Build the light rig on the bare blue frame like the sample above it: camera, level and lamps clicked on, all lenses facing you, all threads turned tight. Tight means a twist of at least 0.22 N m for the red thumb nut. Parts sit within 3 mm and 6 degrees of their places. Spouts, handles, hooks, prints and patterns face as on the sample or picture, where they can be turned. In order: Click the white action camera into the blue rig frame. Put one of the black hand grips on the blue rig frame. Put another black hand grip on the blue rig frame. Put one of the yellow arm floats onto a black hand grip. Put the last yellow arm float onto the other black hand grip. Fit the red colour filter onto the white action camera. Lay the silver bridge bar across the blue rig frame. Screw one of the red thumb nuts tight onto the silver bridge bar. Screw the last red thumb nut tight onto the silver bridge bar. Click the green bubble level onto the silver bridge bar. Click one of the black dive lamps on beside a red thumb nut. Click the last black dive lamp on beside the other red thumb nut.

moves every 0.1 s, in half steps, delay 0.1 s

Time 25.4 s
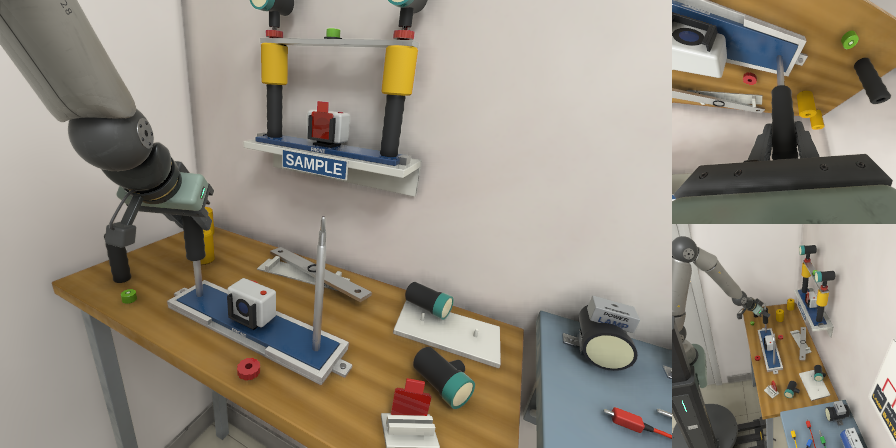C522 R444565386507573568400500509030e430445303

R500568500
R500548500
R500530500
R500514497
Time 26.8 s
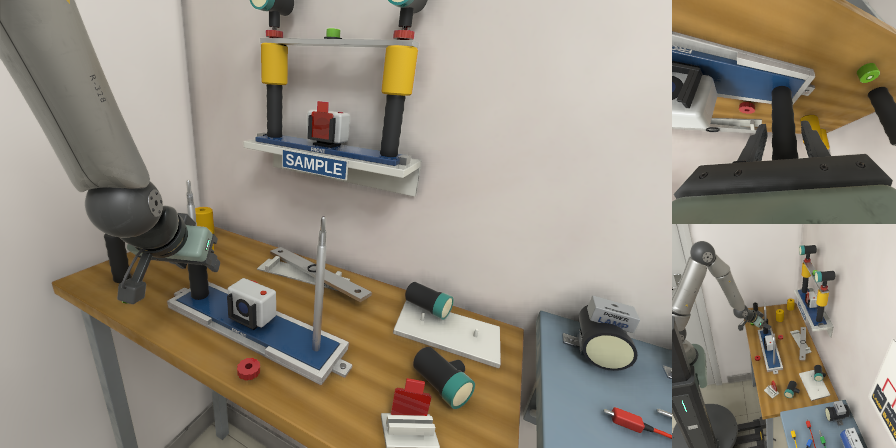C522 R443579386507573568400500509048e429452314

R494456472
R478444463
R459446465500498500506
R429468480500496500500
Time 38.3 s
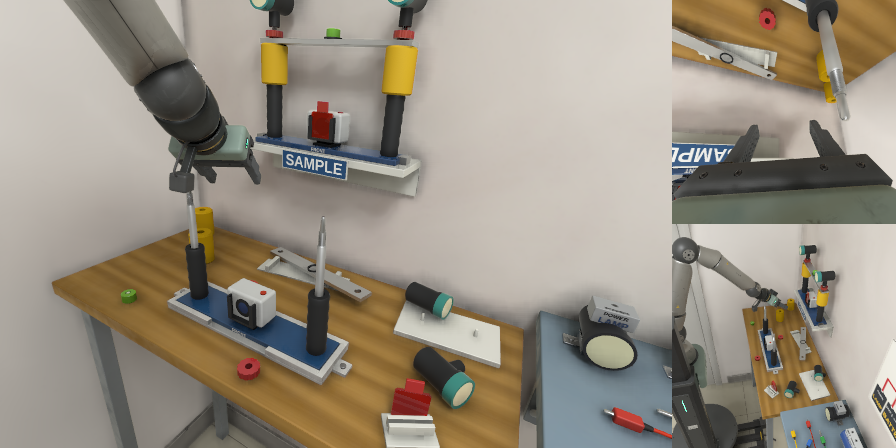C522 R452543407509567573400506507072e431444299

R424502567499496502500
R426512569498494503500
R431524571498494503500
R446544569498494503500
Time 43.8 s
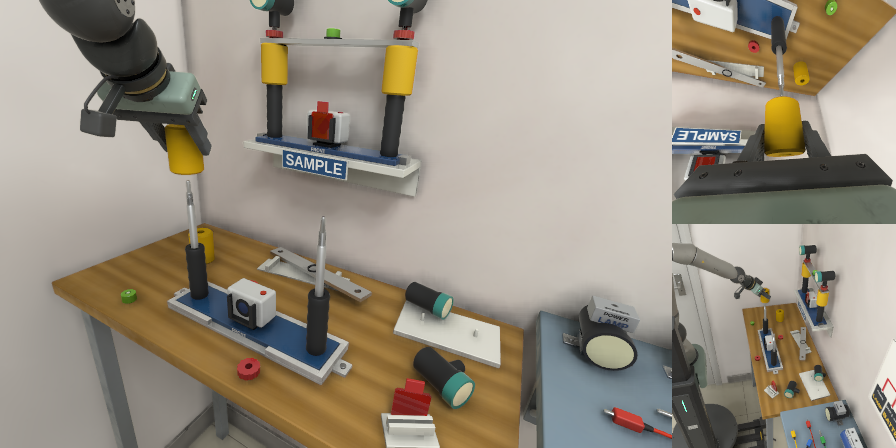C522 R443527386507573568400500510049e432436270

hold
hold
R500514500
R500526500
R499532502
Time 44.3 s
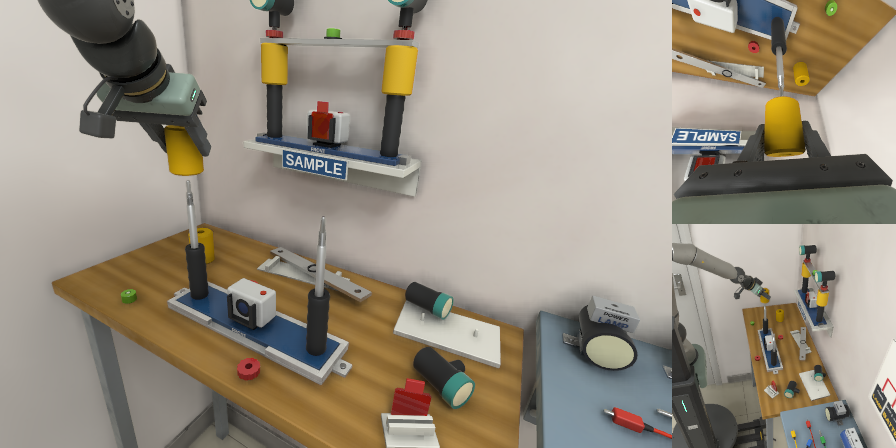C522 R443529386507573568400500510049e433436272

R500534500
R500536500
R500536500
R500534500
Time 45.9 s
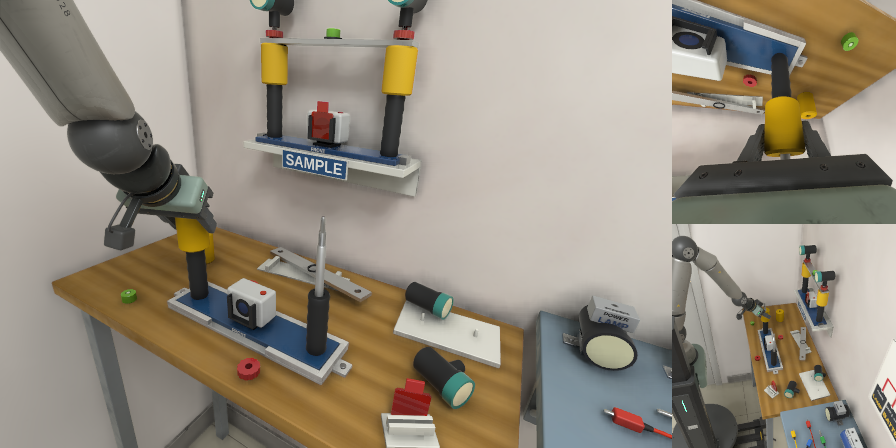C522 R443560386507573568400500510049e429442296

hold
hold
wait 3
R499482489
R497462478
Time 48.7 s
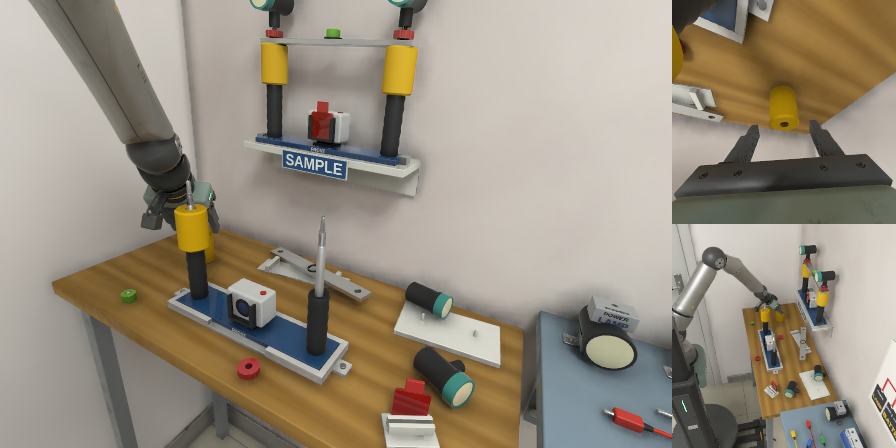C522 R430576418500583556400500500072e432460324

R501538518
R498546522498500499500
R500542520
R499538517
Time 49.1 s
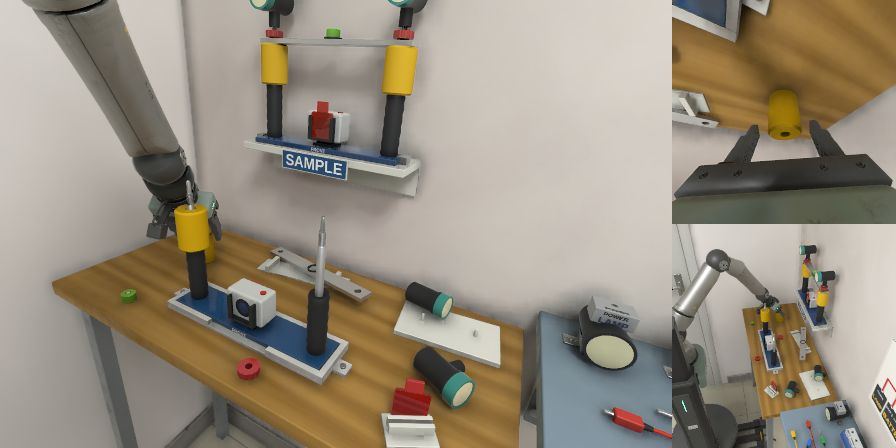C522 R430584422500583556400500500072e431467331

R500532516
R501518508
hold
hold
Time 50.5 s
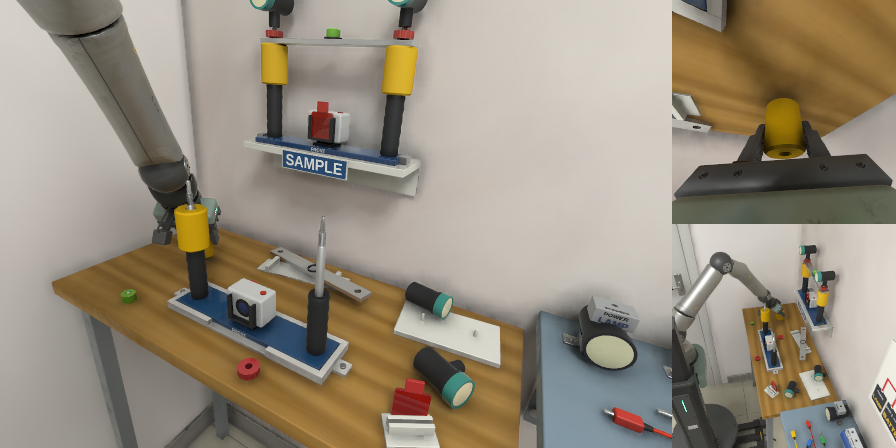C522 R431583424500583556400500500049e431466330

R526420480500520500500
R542412469500528500500
R549414460500526500500
R557422453500524500500
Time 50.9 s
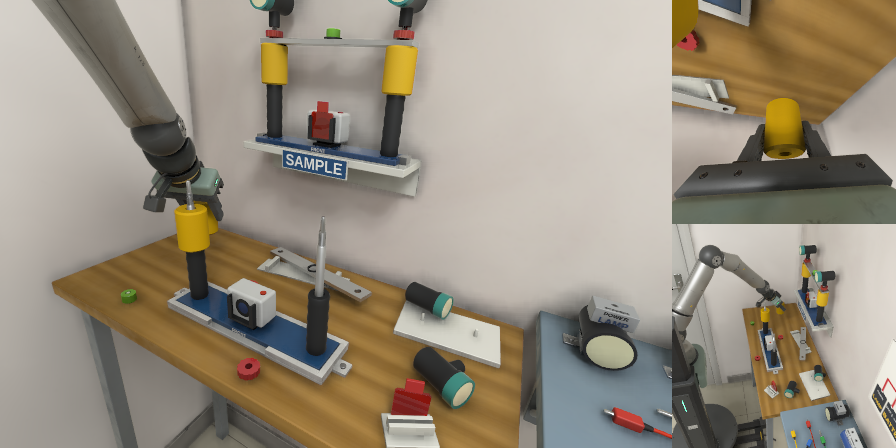C522 R438565419509583555401500516049e428455318

R562432444500520500500
R565440437500514500500
R566450432500508500500
R569458429498504499500
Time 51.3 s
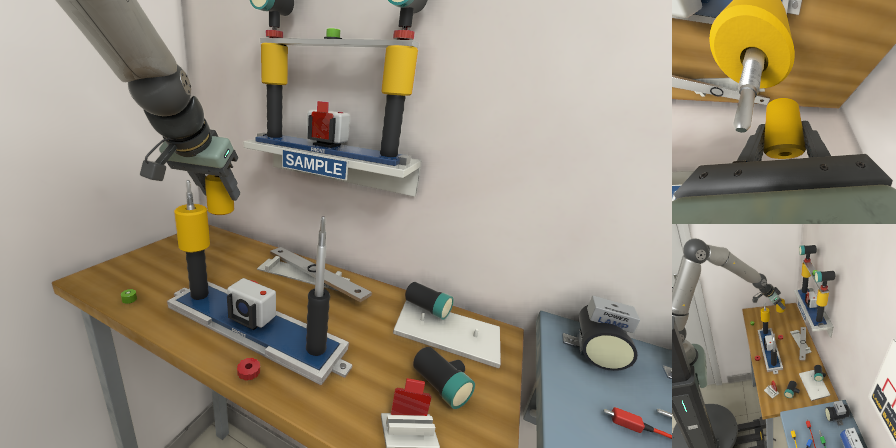C522 R452550406516583554404499529049e431445302

R567462428498504499500
R568462426
R567462428
R570464428499502502500
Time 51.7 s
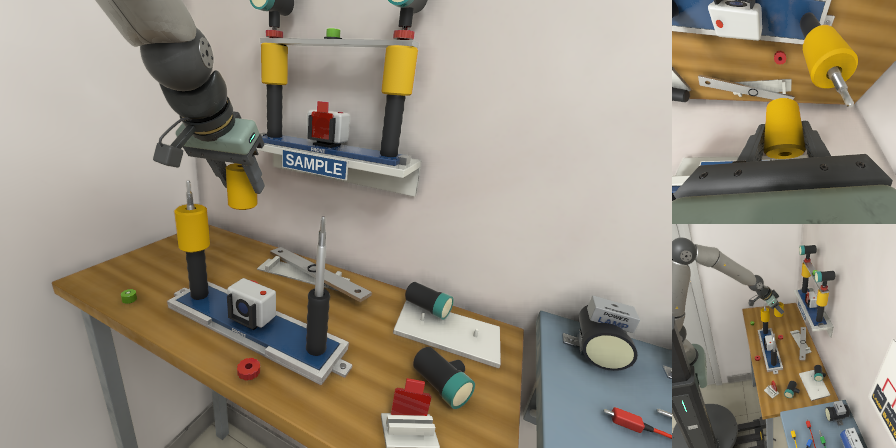C522 R467541390518583553405500531049e438439286

R568464426
R567462428500502500500
R567462428
R570462428498502499500
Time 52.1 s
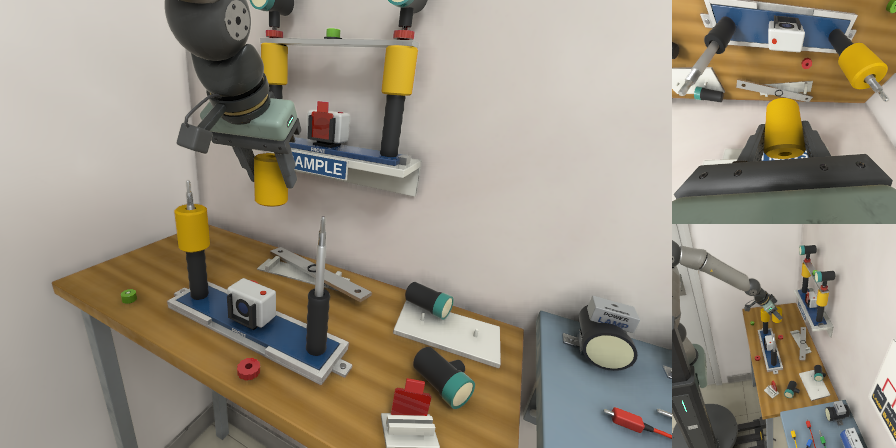C522 R482533373518583553406499533049e438436272

R571462426498504499500
R564468431
R547490450500502500500
R528512471
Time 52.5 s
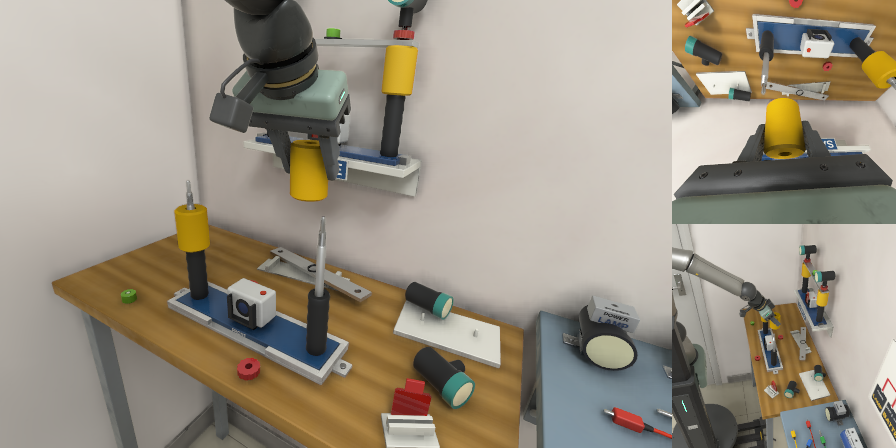C522 R496526358519583552406500535049e435435264

R511514489
R504506495
hold
hold
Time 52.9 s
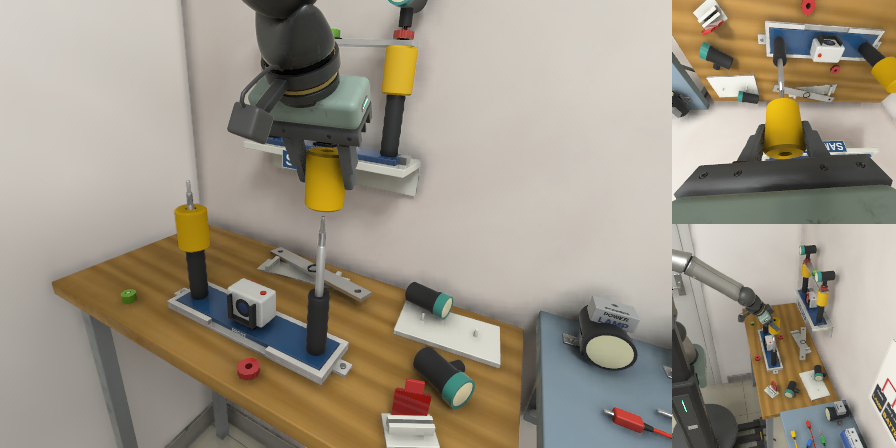C522 R499528355519583552406500535049e436435264

hold
R500512500
R500524500
R500532500
R498536499
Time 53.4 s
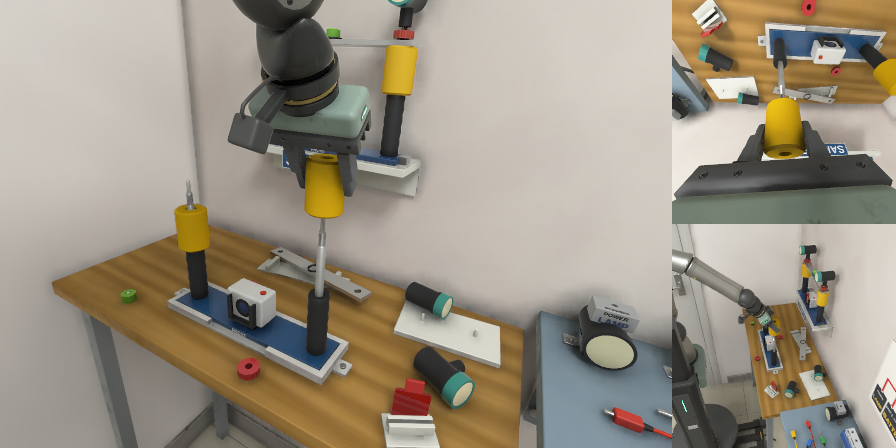C522 R499531355520583552406500535049e437435266

R500536500
R500534500
R500536500
R500540500
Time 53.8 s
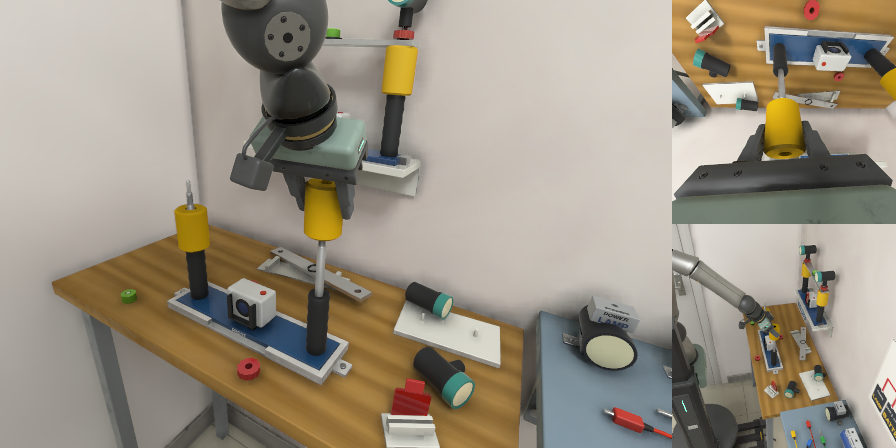C522 R499540355519583552406500535049e440436271

R500554500
R500568500
R500568500e548512530
R500558500
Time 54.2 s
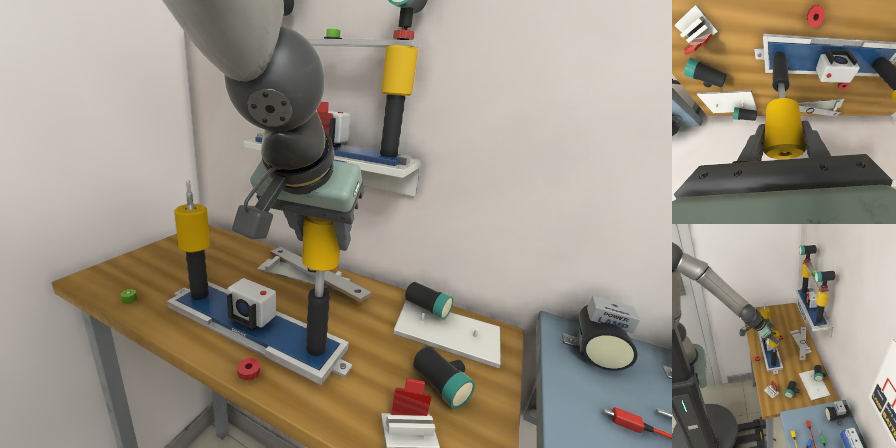C522 R499552355519583552406500535049e448438278

R501540498
R498526499
R498514499
hold
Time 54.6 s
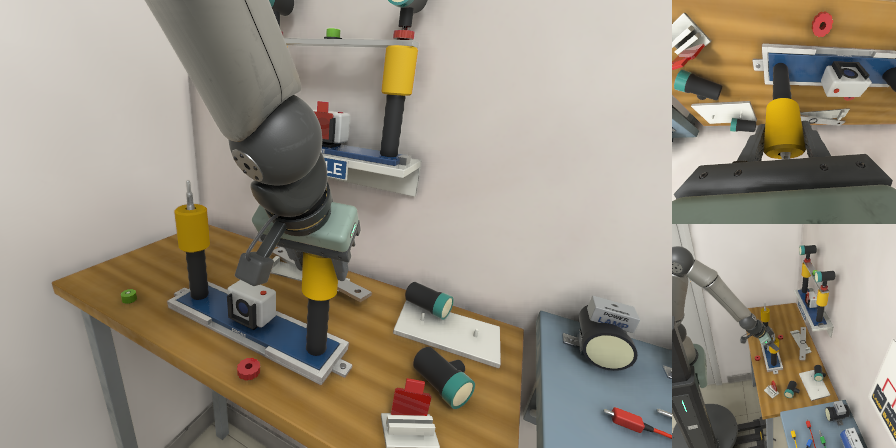C522 R499561355520583552406500535049e453440281

hold
R500502500500500500500
hold
hold
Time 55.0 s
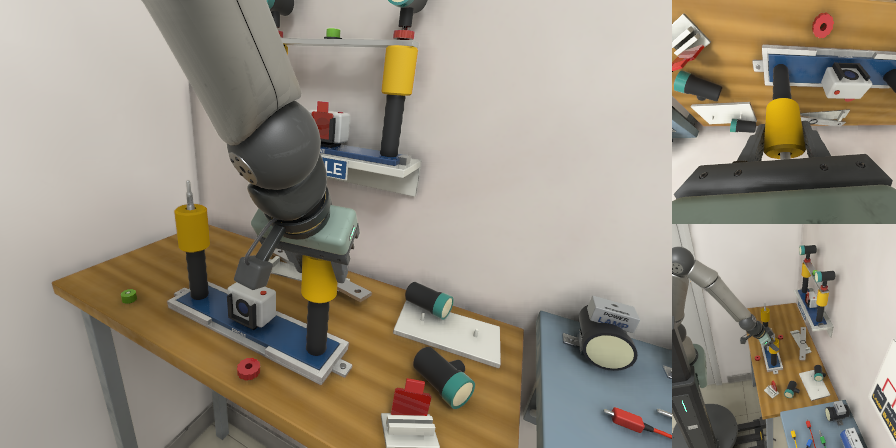C522 R499561355520583552406500535049e453440280

R500502503500500500517
hold
hold
hold
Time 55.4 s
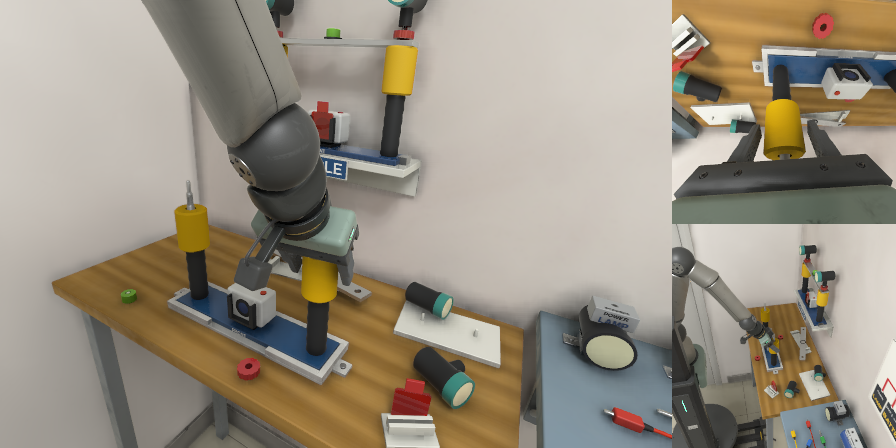C522 R499561355520583552406500535066e454440281

R500498500
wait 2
R496476489
R492452478
R493440467497498498500
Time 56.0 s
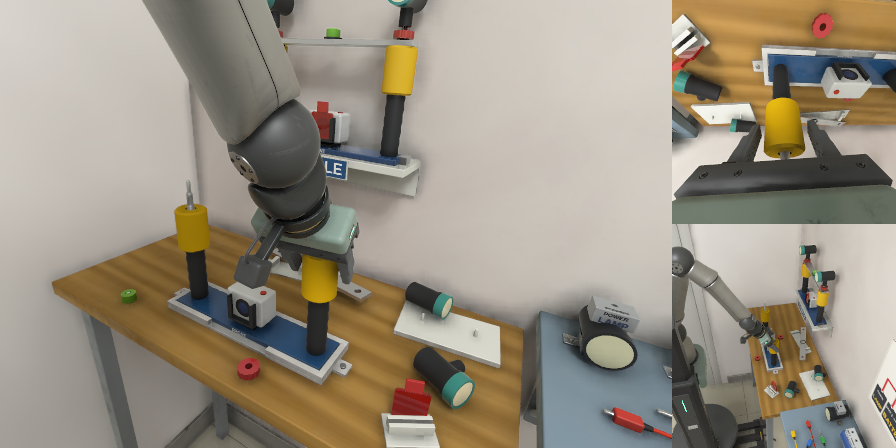C522 R498557353520583552406500535066e449438276

R498440460494496495460
R505448448486492492500
R515462438477488487500
R527476440472486483500
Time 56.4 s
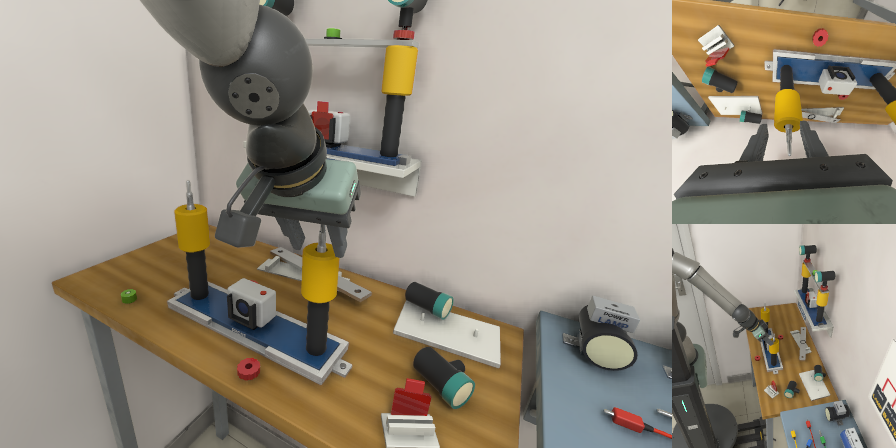C522 R498545343522586547405508530026e437435265

R532490444471484482500
R534506453470484484500
R537520463468484485500
R540536475469482488500
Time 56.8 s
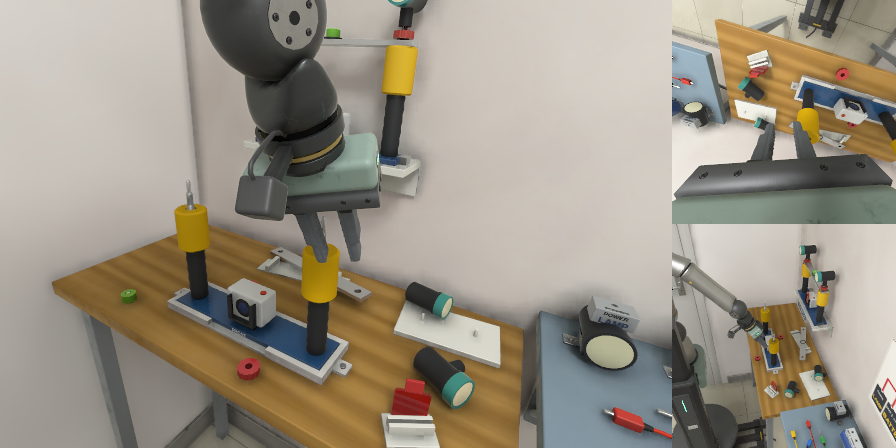C522 R505544332528591530404525515026e437435265

R542550485469482488500
R544562489469482488500
R545566495469482488500
R547566496469482488500
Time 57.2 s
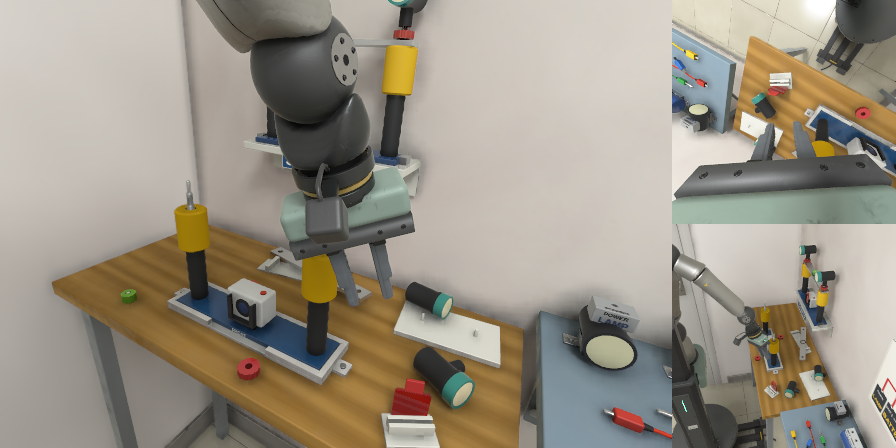C522 R515556328533594512406534494026e449439279

R545564497469482488500
R541558497472484491500
R532546498478488493500
R521530499475472496500e522520533
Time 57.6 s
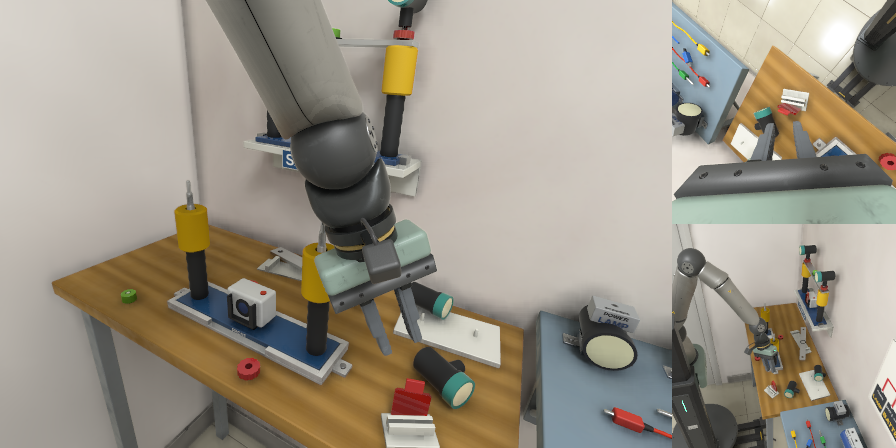C522 R524569328540592496411537474026e458446295

R508512499469440501500
R502502497463420504500
R500498500462416506500
R499500502461416507500
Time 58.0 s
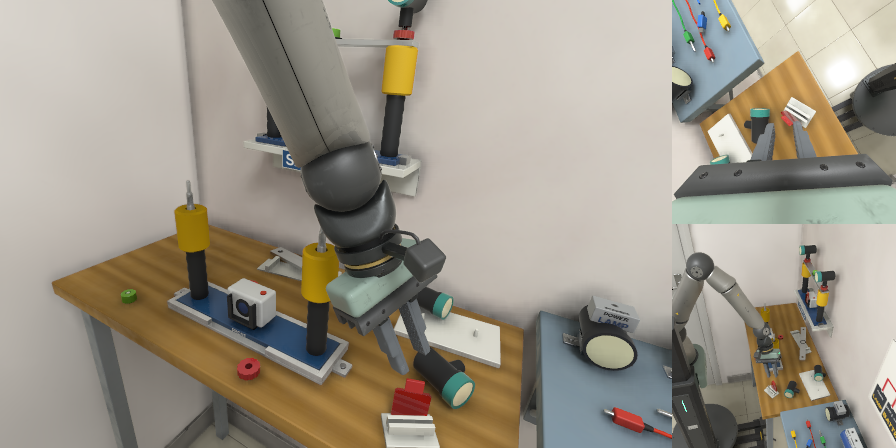C522 R526572327542591492434524429026e461447294

R500500500461414507500
R500500500471434505500
R500500500486470502500
hold
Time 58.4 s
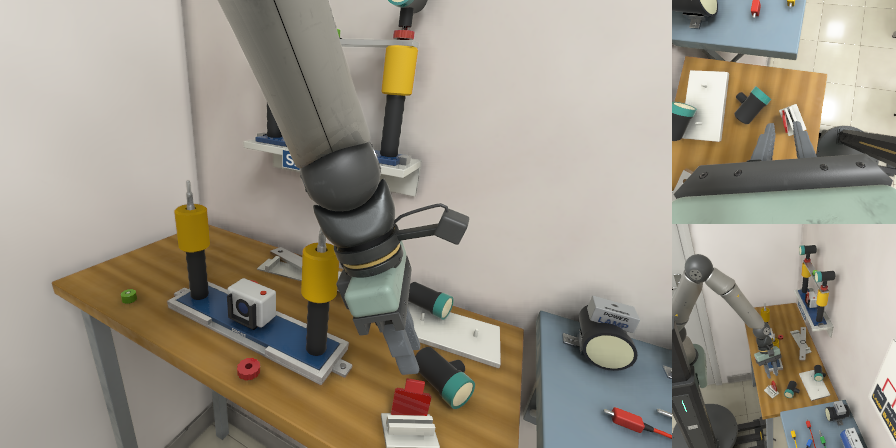C522 R526572327542591492481501402026e463447292

R500500500500500500500
hold
hold
R506514499
R510528497
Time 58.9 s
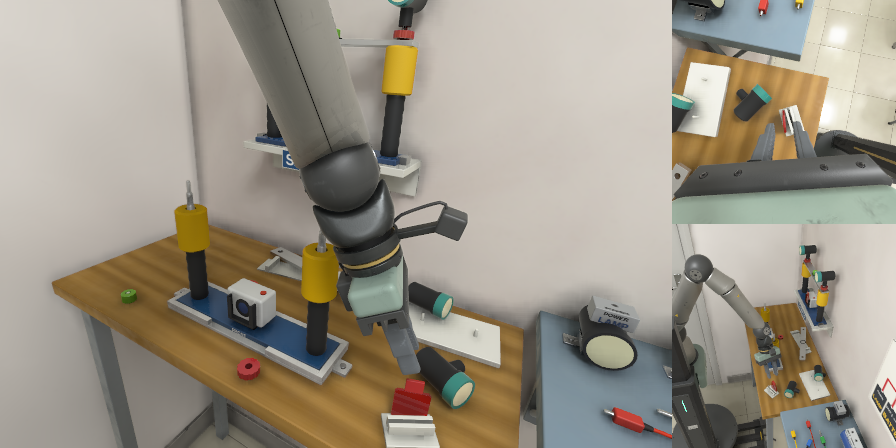C522 R526573327542590492482500402026e464448293

R511534499
R511534499
R510532500
R508526499
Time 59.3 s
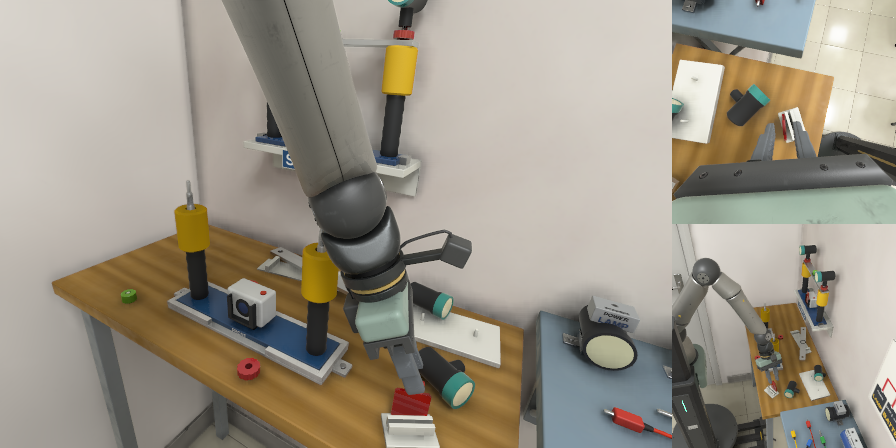C522 R529581327542591492482500402026e468452299

R504516498
hold
hold
R500500500500500500474
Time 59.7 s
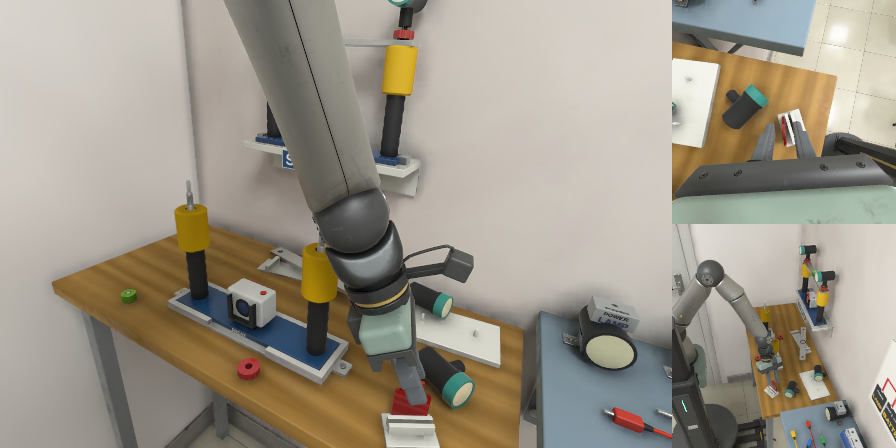C522 R529583327542590492482500402026e469453300

hold
hold
hold
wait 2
R500478500
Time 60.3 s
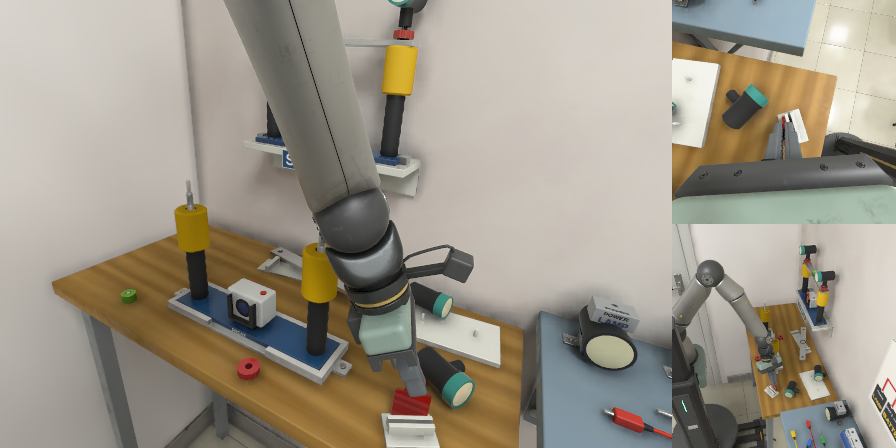C522 R529583327542590492482500402003e469453300

R497458500e494476459
R482448496500502503500e483470454
R462450493499504502500e464468459
R431456494500508500500
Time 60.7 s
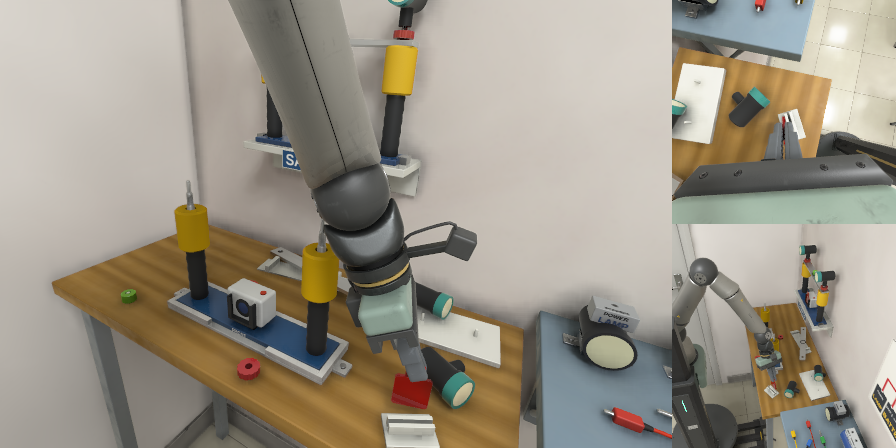C522 R527574326541591492481500402003e464447291

R410466495500512500500
R402472504499512502500
R401476519499514502500
R404478534500514500500
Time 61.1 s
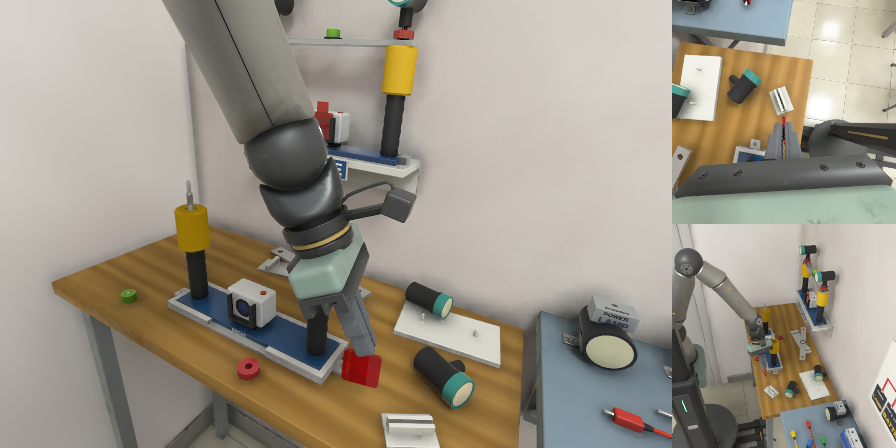C522 R507566327540591489472500404003e451441286

R410480549500514500500
R419484564499514502500
R427490573499512502500
R432490579500512500500
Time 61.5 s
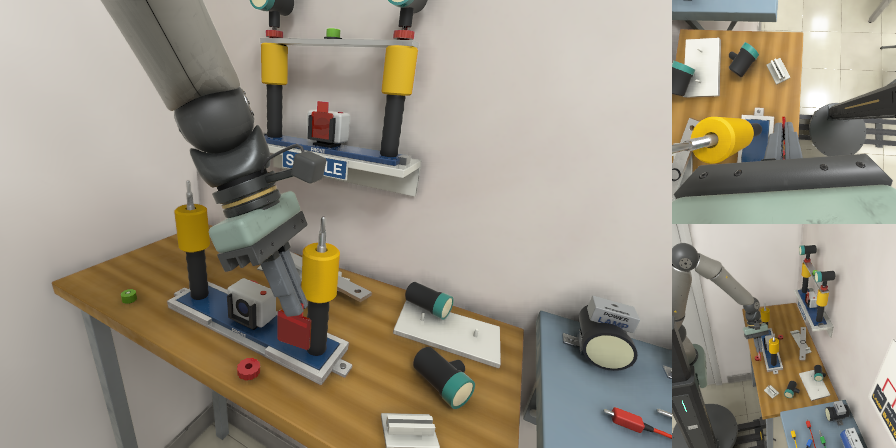C522 R488562339539591484462500407003e446442291

R434490580500512500500e501518547
R435492579500510500500e503520548
R441496575502510501500
R457510555502508501500
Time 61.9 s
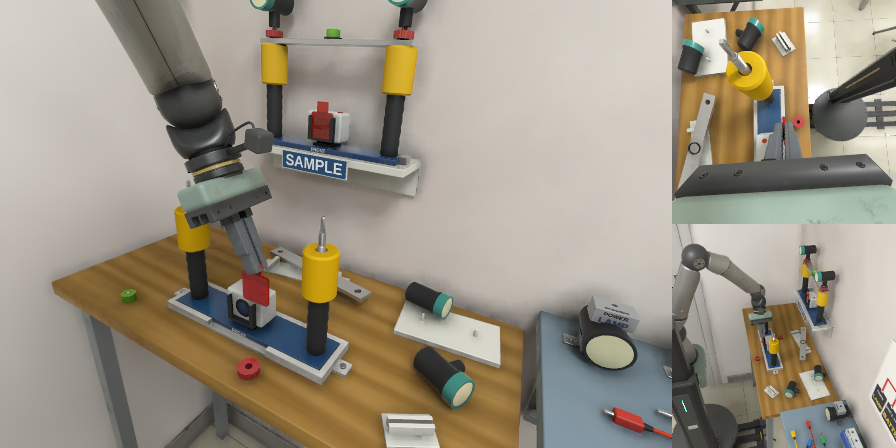C522 R473560357537591481455500411003e446446302

R478524528500504500500
R493518509
R498506503
hold
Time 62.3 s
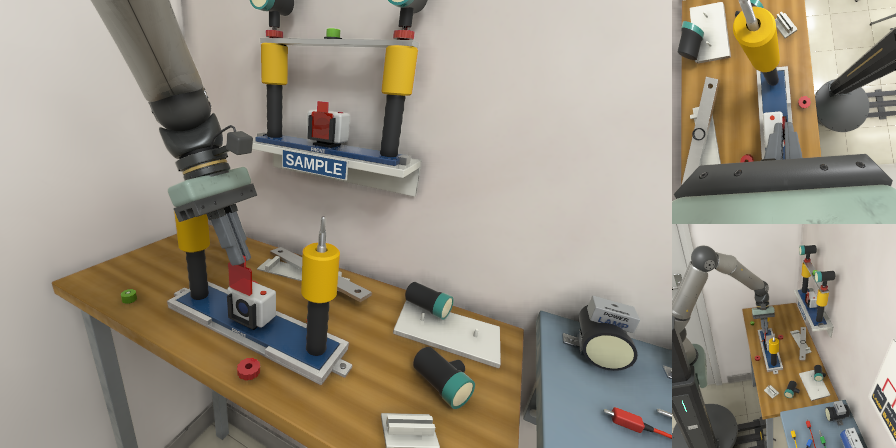C522 R468563362537591480452500412003e446449307

hold
hold
R501510498
R500522500501498498500
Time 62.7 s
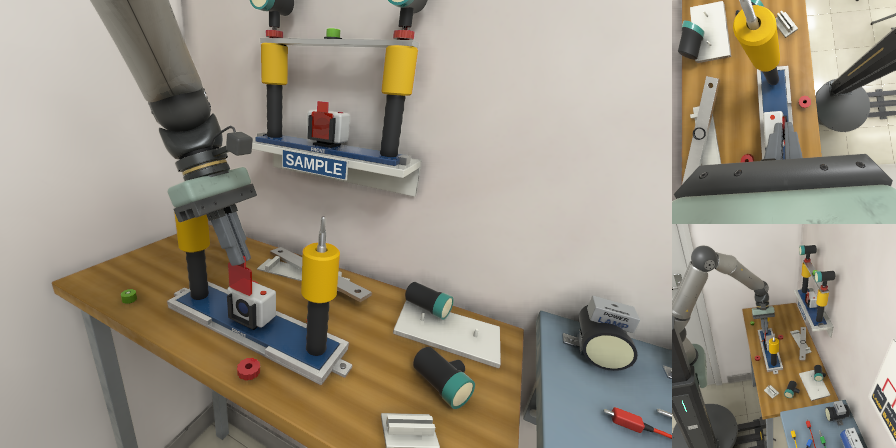C522 R469564362537591480452500412003e446449308

R500530500
R500532500
R500534500
R500536500
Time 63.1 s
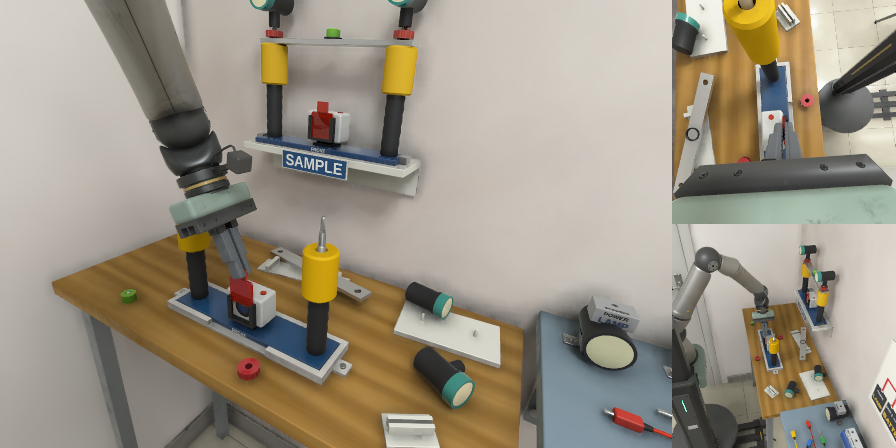C522 R469571362538591481453501412003e447452312

R500534500
R500530500
R500518500
hold
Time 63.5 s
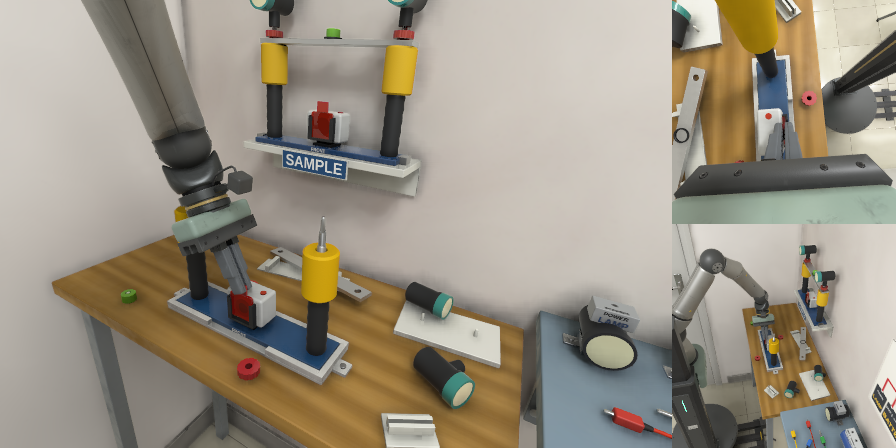C522 R469576362538590480453501412003e447454315

hold
R500506500
R500508500
hold
hold
R500506500
R500502500
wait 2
R500502500500500500517
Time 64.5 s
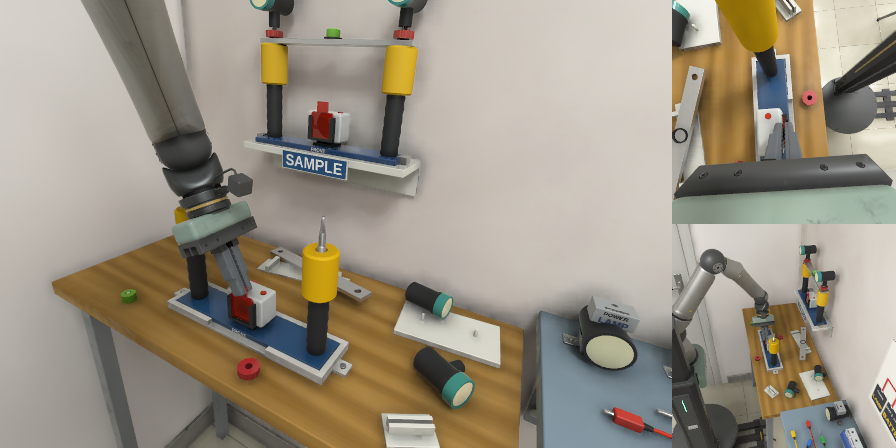C522 R469576362538590480453501412003e447454315

hold
hold
hold
hold
hold
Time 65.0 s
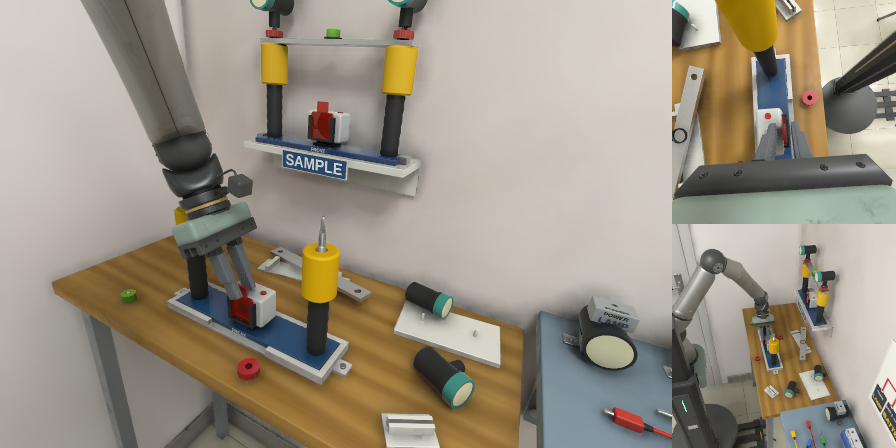C522 R469577362538590480453501412020e447455315

R492476504
R490456513502500501500
R509458537511502506500
R534474563521506512526
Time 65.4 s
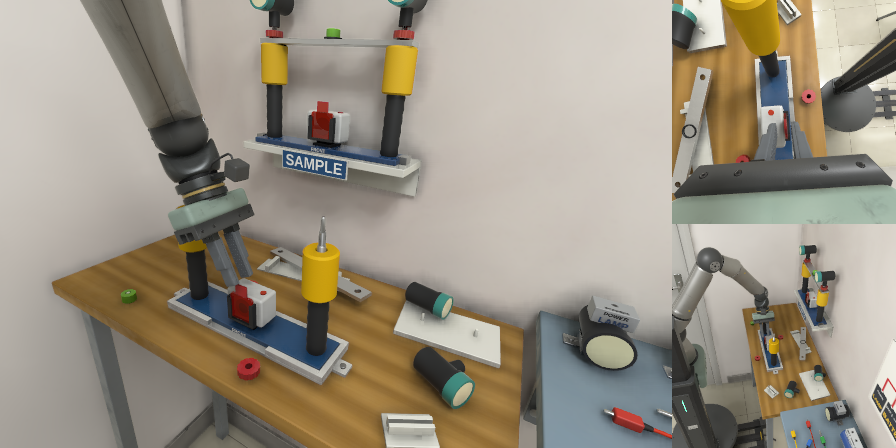C522 R468570367536592484452503412020e447452312

R557500573526508515500e547512502
R569520577529508518500e561524513
R576532575529506518500e566530514
R574534568531506519500
